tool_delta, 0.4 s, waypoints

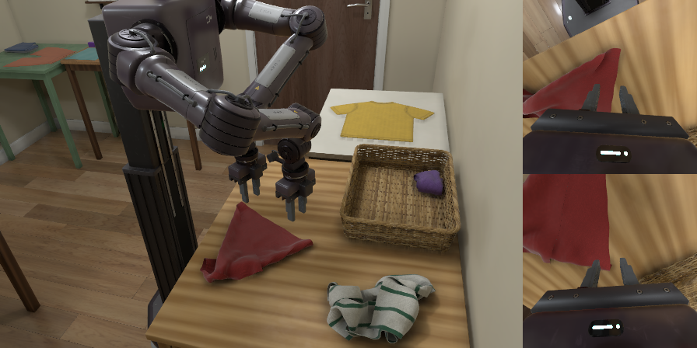R 42 729 919, 0 100 0, 69 0 72, 36. L -87 739 1029, 0 100 0, 69 0 72, 36. Base. Camera 820, -4 54 84, 100 8 0

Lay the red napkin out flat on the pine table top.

R504483580500500505500 L513502568500500502500
